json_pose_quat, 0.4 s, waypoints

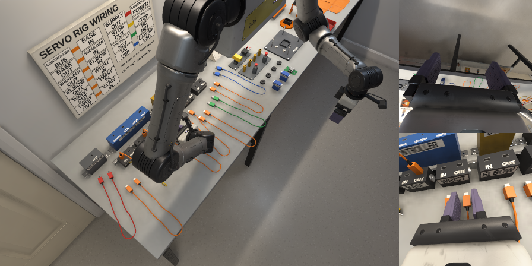R -102 -206 804, -90 -1 -44, -1 100 0, 25. L 403 198 944, 0 0 -100, 0 -100 0, 94. Base. Camera 339 -601 1760, -32 40 -86, 79 61 0
{"right": {"position": [-0.102, -0.206, 0.804], "rotation": [0.531, 0.004, -0.847, 0.002], "gripper": 0.025}, "left": {"position": [0.403, 0.198, 0.944], "rotation": [0.000, -1.000, 0.000, 0.000], "gripper": 0.094}, "base": [0.000, 0.000, 0.000]}

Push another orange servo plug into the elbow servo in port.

{"right": {"position": [-0.102, -0.207, 0.804], "rotation": [0.530, 0.004, -0.848, 0.003], "gripper": 0.000}}
